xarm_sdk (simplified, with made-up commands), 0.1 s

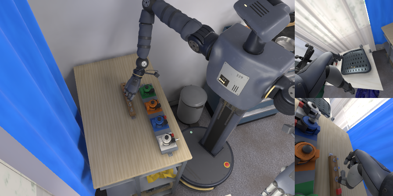R 363 -414 87, 22 -12 -97, 85 52 13, 11, tips 17 28 106, 18 65 108, 6 43 74, -10 40 66, -21 39 59. L 379 360 429, 0 0 -100, -100 0 0, 96, tips 15 12 123, 21 -106 124, 4 -106 125, -13 -107 122, -28 -104 102. Base. Camera 809 235 1199, -38 -43 -82, -75 66 0
right.set_servo_cartesian([363.5, -413.7, 87.0, 172.5, 12.3, 120.0])
right.set_gripper_position(94)
right.move_thumb(17.2, 28.4, 105.9)
right.move_index(17.6, 65.0, 107.9)
right.move_middle(6.4, 43.2, 74.2)
right.move_ring(-10.1, 40.4, 66.0)
right.move_little(-21.1, 39.4, 59.4)
left.set_servo_cartesian([379.5, 359.8, 429.1, 179.9, 0.0, -90.0])
left.set_gripper_position(850)
left.move_thumb(15.1, 12.0, 123.1)
left.move_index(21.1, -105.7, 124.2)
left.move_middle(4.0, -106.2, 125.3)
left.move_ring(-12.5, -106.9, 121.5)
left.move_little(-28.1, -104.4, 102.2)
base.move(0.0, 0.0, 0.0)

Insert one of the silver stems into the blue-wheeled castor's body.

right.set_servo_cartesian([365.7, -430.2, 83.6, 175.4, 4.8, 115.9])
right.set_gripper_position(92)
right.move_thumb(17.2, 28.5, 105.8)
right.move_index(17.6, 64.8, 107.9)
right.move_middle(6.4, 43.5, 73.6)
right.move_ring(-10.2, 40.4, 65.2)
right.move_little(-20.9, 39.4, 59.5)
left.set_servo_cartesian([379.4, 359.9, 429.1, 179.9, 0.0, -89.9])
